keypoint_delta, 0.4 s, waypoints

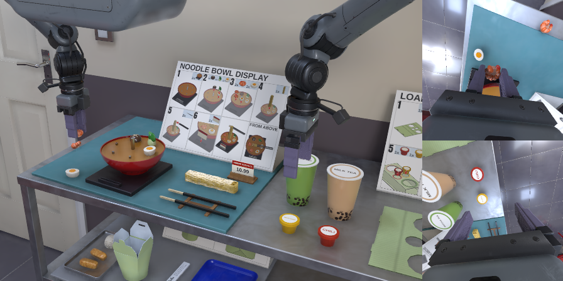R 199 478 962, 0 100 0, -46 0 -89, 94. L -395 557 1324, 0 100 1, 35 -1 94, 34. Base. Camera 1556, 0 40 91, 100 -1 0

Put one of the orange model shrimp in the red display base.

R500501500501498501501500501 L599496511491501466509500532 B500500500
